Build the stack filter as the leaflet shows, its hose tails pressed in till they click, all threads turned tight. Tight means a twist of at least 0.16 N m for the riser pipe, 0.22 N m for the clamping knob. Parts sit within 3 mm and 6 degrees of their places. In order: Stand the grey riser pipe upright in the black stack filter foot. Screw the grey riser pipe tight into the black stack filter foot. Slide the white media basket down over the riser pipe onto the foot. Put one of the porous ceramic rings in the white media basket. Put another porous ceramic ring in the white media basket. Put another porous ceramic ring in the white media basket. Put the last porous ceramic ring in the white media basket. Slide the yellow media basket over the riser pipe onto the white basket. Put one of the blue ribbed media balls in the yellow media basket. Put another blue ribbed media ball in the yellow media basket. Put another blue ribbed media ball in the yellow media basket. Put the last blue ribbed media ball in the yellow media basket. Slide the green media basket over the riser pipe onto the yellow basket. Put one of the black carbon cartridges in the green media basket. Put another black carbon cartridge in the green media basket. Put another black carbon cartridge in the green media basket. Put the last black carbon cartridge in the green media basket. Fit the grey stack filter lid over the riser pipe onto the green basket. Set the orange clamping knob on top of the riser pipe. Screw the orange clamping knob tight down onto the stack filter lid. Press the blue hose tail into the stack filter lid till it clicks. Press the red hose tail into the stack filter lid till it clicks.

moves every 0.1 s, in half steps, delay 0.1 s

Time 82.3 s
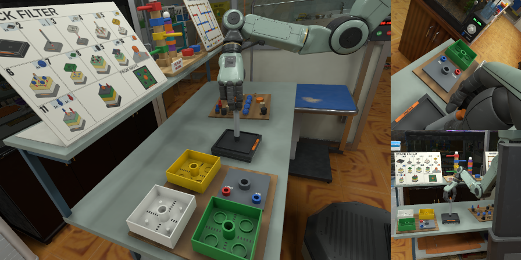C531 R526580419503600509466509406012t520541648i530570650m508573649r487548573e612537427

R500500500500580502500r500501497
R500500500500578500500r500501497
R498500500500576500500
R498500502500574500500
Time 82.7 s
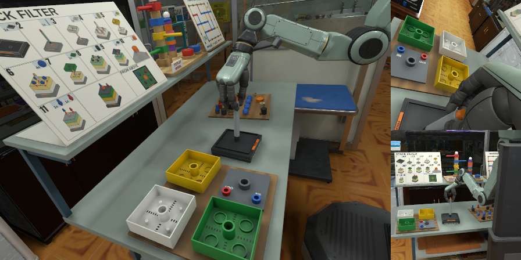C531 R526580419507600505418509443011t519541648i530570650m509573650r487550569e624545423

R500500502500572502500r500502499
R500500502500570502500
R498500502500570500500
R500500502500570500500
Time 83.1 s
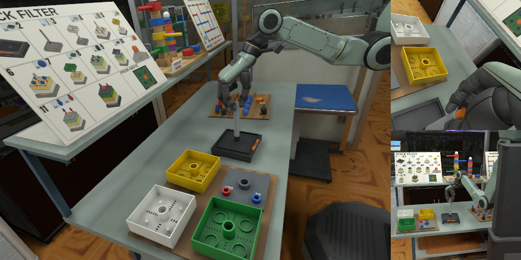C531 R526580419508600500400508495011t520541649i531570650m509573650r487552567e632549418

R501500504500572500500
R501500504500572500500
R501500504502572498500
R501500504502572498500
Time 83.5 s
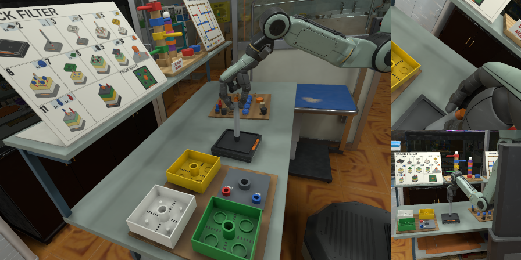C531 R526580419507600495412508547011t520541649i531571650m509573650r487552567e632549414

R501500504500574500500
R503500504500578500500
R503500504500576498500
R503502504500566498500
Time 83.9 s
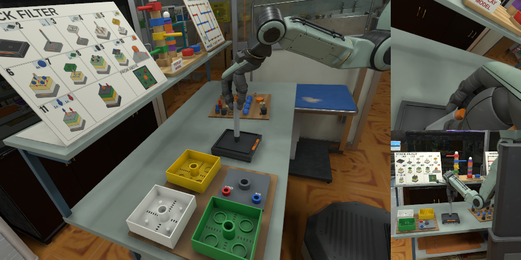C531 R525580419503600492451508587011t520541649i531570650m509572650r487552567e624545409

R503502504502548498500
R503500504500524498500
R503500504500506498500
hold
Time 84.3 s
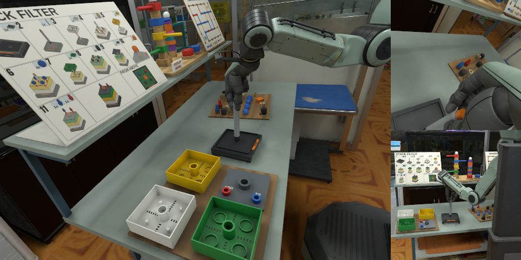C531 R525580419500600492486508599011t520541649i531570650m509572649r487552567e617541407

hold
R500500502500500500500
hold
hold
